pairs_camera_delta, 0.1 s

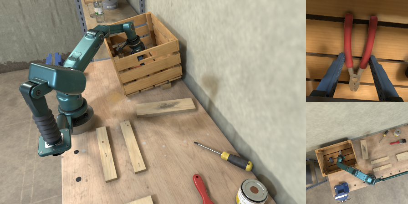R -53 -188 1212, 26 69 68, -31 -60 73, 49. Camera 682, -3 -77 -64

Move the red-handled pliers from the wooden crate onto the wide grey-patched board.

position x=+0 y=-9 z=-8 rotation rx=+0.0 ry=-0.3 rz=+0.4 grip=-10
